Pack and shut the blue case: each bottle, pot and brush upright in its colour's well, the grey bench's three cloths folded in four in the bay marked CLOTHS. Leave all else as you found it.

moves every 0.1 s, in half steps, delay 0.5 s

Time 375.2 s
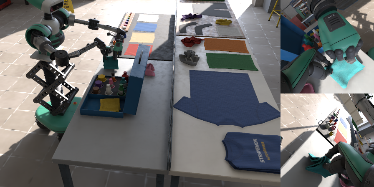C535 R427767767518598501512497599005t513531625i522551625m508551627r490543556l478542551e358726683 L447766763489599498513503599005t517468625i524449626m505448625r490457556l478458551e394724840

R502436499e507474506 L504438500
R502438499e508474507 L503438501
R500440500e508474507 L502440499
R500446500e508474507 L502446499
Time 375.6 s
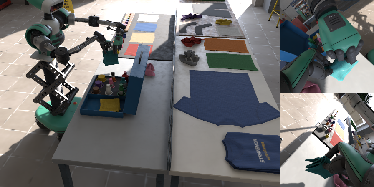C535 R427752767518598501512497599005t513531625i522551625m508551627r490543556l478542551e361719684 L447751763489599498513503599005t517468625i524449626m505448625r490457556l478458551e396715840

R500458500 L502458499
R500472500 L500472500
R500486500 L501486502
hold
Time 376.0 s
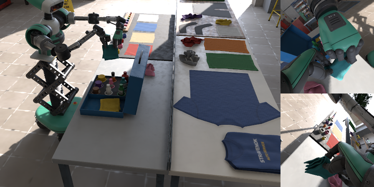C535 R428740767518598501513497599005t513531625i522551625m508551627r490543556l478542551e362714685 L448740763489599498513504599005t517468625i524449626m505448625r490457556l478458551e396709838

hold
hold
hold
hold
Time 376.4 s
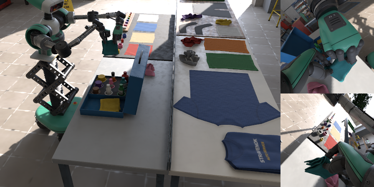C535 R428731767518598500512497599005t513531625i522551625m508551627r490543556l478542551e363710686 L448730763489599498513503599005t517468625i524449626m505448625r490457556l478458551e396705836

hold
hold
hold
hold
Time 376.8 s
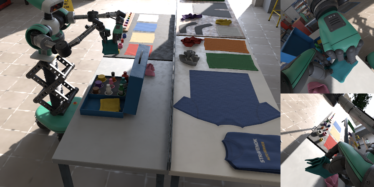C535 R428731767518598500512497599005t513531625i522551625m508551627r490543556l478542551e363710686 L448730763489599498513503599005t517468625i524449626m505448625r490457556l478458551e396704836

hold
hold
hold
hold
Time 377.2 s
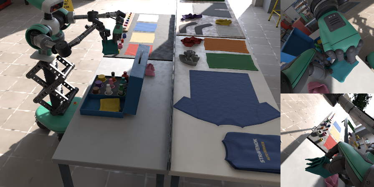C535 R428730767518598500512497599005t513531625i522551625m508551627r490543556l478542551e363710686 L448730763489599498513503599005t517468625i524449626m505448625r490457556l478458551e396704836

hold
hold
hold
B500497500
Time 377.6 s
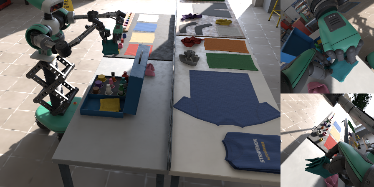C535 R428730767518598500512497599005t513531625i522551625m508551627r490543556l478542551e363710686 L448730763489599498513503599005t517468625i524449626m505448625r490457556l478458551e396704836

B500492500
B501486500
B501481500
B501475500
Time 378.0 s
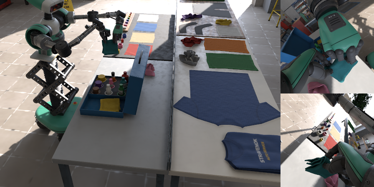C535 R428730767518598500512497599005t513531625i522551625m508551627r490543556l478542551e363710686 L448730763489599498513503599005t517468625i524449626m505448625r490457556l478458551e396704836

B501469499
B501464499
B501459500
B502454500
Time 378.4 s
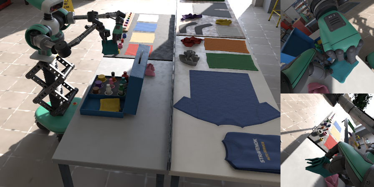C535 R428730765518598500512498599005t513531625i522551625m508551627r490543556l478542551e363710683 L447730761489599498513504599005t517468625i524449626m505448625r490457556l478458551e395704833

B502450500
B502447499
B502443499
L499500498 B503440499
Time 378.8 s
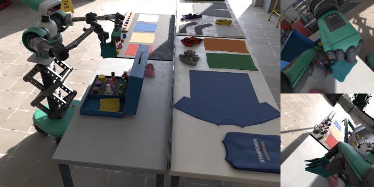C535 R426731751518598500513498599005t513531625i522551625m508551627r490543556l478542551e361710670 L446730747489599498513504599005t517468625i524449626m505448625r490457556l478458551e394704820

B503437500
B502435500
B502433499
B503432499
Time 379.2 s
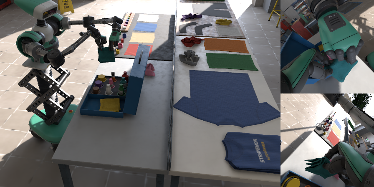C535 R423731730518598500513497599005t513531625i522551625m508551627r490543556l478542551e358710649 L443730726489599498513504599005t517468625i524449626m505448625r490457556l478458551e391704799

B503431499
B502431500
B502432500
B503433499
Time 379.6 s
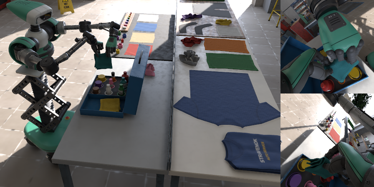C535 R420731703518598500513497599005t513531625i522551625m508551627r490543556l478542551e355710622 L440730699489599498513503599005t517468625i524449626m505448625r490457556l478458551e388704772

B503435499
B502436499
B502439500
B502442500
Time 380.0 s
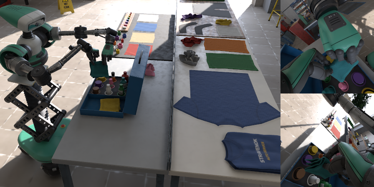C535 R416731673518598500513497599005t513531625i522551625m508551627r490543556l478542551e350710593 L436730669489599498513503599005t517468625i524449626m505448625r490457556l478458551e384704742

B502445499
R499500503500500500500 B502448499
B502453500
B502458500
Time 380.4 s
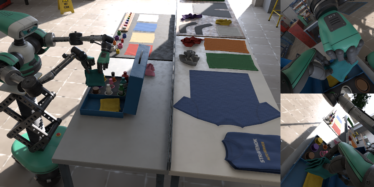C535 R412731645518598500513497599005t513531625i522551625m508551627r490543556l478542551e347710564 L432730641489599498514503599005t517468625i524449626m505448625r490457556l478458551e380704714

B501463499
B501468499
B501473500
B501478500
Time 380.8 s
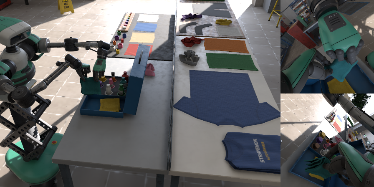C535 R409731621518598501513497599005t513531625i522551625m508551627r490543556l478542551e343710540 L428730616489599498514503599005t517468625i524449626m505448625r490457556l478458551e377704690

B501484500
B501490500
hold
hold
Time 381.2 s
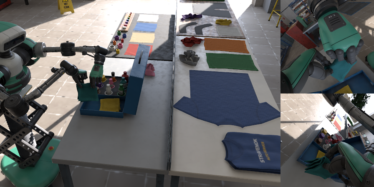C535 R407731604518598501514497599005t513531625i522551625m508551627r490543556l478542551e341710524 L426730600489599498514503599005t517468625i524449626m505448625r490457556l478458551e375704673

hold
hold
hold
hold
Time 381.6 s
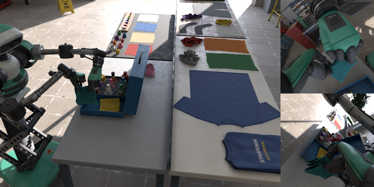C535 R406731596518598501513497599005t513531625i522551625m508551627r490543556l478542551e340710516 L425730592489599498514503599005t517468625i524449626m505448625r490457556l478458551e374704666

hold
hold
hold
hold
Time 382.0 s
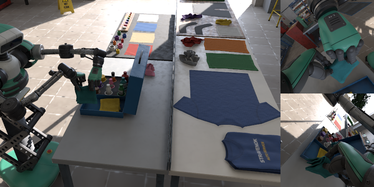C535 R406731597518598500513497599005t513531625i522551625m508551627r490543556l478542551e340710517 L425730593489599498514503599005t517468625i524449626m505448625r490457556l478458551e374704666

hold
hold
hold
hold
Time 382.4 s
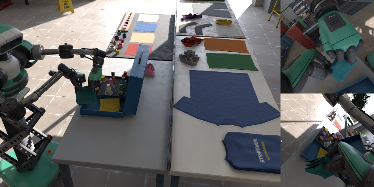C535 R406731597518598501513497599005t513531625i522551625m508551627r490543556l478542551e340710516 L425730593489599498514503599005t517468625i524449626m505448625r490457556l478458551e374704666

hold
hold
hold
hold
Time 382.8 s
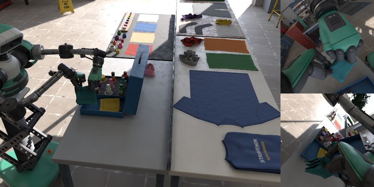C535 R406731597518598501513497599005t513531625i522551625m508551627r490543556l478542551e340710516 L425730593489599498514503599005t517468625i524449626m505448625r490457556l478458551e374704666

hold
hold
hold
hold
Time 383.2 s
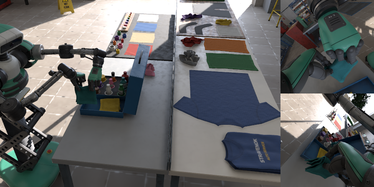C535 R406731597518598501513497599005t513531625i522551625m508551627r490543556l478542551e340710516 L425730593489599498514503599005t517468625i524449626m505448625r490457556l478458551e374704666

hold
hold
hold
hold
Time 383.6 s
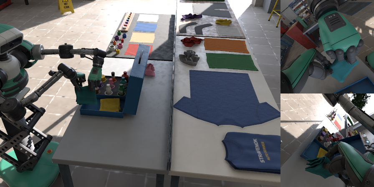C535 R406731597518598501513497599005t513531625i522551625m508551627r490543556l478542551e340710516 L425730593489599498514503599005t517468625i524449626m505448625r490457556l478458551e374704666

R498508496 L498508496
R498520492 L498520492
R498534487 L498534487
R497544484 L497544484
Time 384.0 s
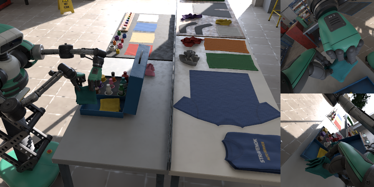C535 R406731597518598501513497599005t513531625i522551625m508551627r490543556l478542551e340710516 L425730593489599498514503599005t517468625i524449626m505448625r490457556l478458551e374704666

R496550482 L496550482
R496550482 L499550483
R497552484 L499550483
R498552486 L498552487
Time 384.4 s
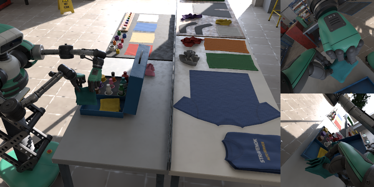C535 R406733596518598501514497599005t513531625i522551625m508551627r490543556l478542551e339711516 L425732592489599498514503599005t517468625i524449626m505448625r490457556l478458551e374706666

R497552493e489516492 L499554494
R498552501 L498554501
R500552509 L500550509
R501548517 L502546519
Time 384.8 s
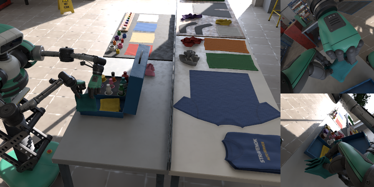C535 R405743593518598501513497599005t513531625i522551625m508551627r490543556l478542551e336716513 L425742588489599498514503599005t517468625i524449626m505448625r490457556l478458551e374711665

R503534530 L504534531e500512529
R504520540 L504520542
R504508542 L504508540
R504502536 L504502536
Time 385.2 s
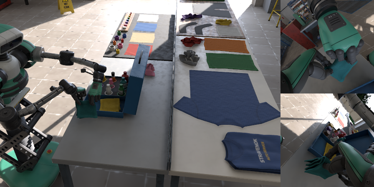C535 R405755591518598501513497599005t513531625i522551625m508551627r490543556l478542551e334721511 L424754586489599498514503599005t517468625i524449626m505448625r490457556l478458551e374717664

R501500530 L504502531
R503502530 L503502530
R503504530 L502502528
R503504530e513494518 L503504530
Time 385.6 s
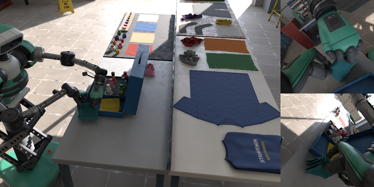C535 R406763596518598501513497599005t513531625i522551625m508551627r490543556l478542551e336724514 L425762592489599498514503599005t517468625i524449626m505448625r490457556l478458551e373720670

R503506530 L502506528
R502508528 L502508528
R501512526 L502512528
R503514525 L504514527
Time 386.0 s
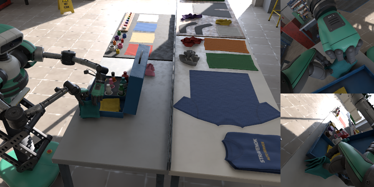C535 R406763604518598501513497599005t513531625i522551625m508551627r490543556l478542551e339725519 L426763599489599498514503599005t517468625i524449626m505448625r490457556l478458551e373721675

R503514525 L503516525
R502516523 L502516523
R502516523 L502516523
R500516524 L502516523
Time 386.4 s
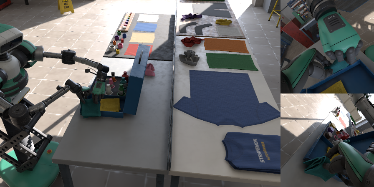C535 R407765610518598501513497599005t513531625i522551625m508551627r490543556l478542551e342725523 L427764605489599498514503599005t517468625i524449626m505448625r490457556l478458551e372722679

R500518524 L502516523
R501520521 L502518523
R501518521 L502520523
R503518521 L501520521
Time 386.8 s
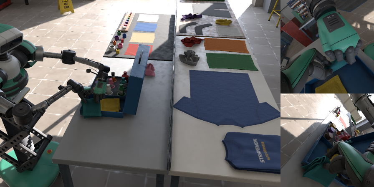C535 R408768615518598501513497599005t513531625i522551625m508551627r490543556l478542551e344726527 L428768611489599498514503599005t517468625i524449626m505448625r490457556l478458551e372724683

R502518523 L501518521
R502518523 L502518523
R502518523 L503516525
R502516523 L502516523
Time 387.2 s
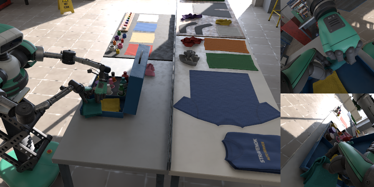C535 R408772620518598501513497599005t513531625i522551625m508551627r490543556l478542551e346728531 L428772616489599498514503599005t517468625i524449626m505448625r490457556l478458551e371726685

R503514525 L503514525e497498512
R501512526 L502512528
R501512526 L504510527
R504512527e507496523 L501512526
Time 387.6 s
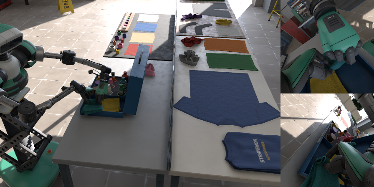C535 R409776625518598501513497599005t513531625i522551625m508551627r490543556l478542551e347730535 L429776621489599498514503599005t517468625i524449626m505448625r490457556l478458551e370728687

R504512527 L502512528
R501510526 L502512528
R501514526 L503514525
R503514525 L503512525
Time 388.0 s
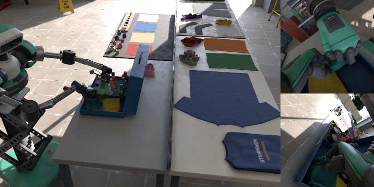C535 R410780631518598501513497599005t513531625i522551625m508551627r490543556l478542551e348731540 L430779626489599498514503599005t517468625i524449626m505448625r490457556l478458551e369728690

R502512523 L502512523
R500510520 L500510520
R501506511
L500502504
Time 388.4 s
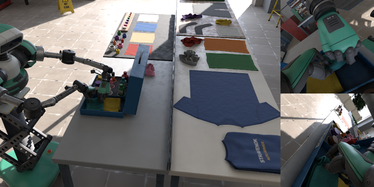C535 R411783637518598501513497599005t513531625i522551625m508551627r490543556l478542551e350732547 L430782633489599498514503599005t517468625i524449626m505448625r490457556l478458551e368729692

L500500500
hold
Li496516493
R500498500t504522492i500494497m498492494r500499502l500499501 L500498500t500478492i498508497m501505496r499501502l500501501
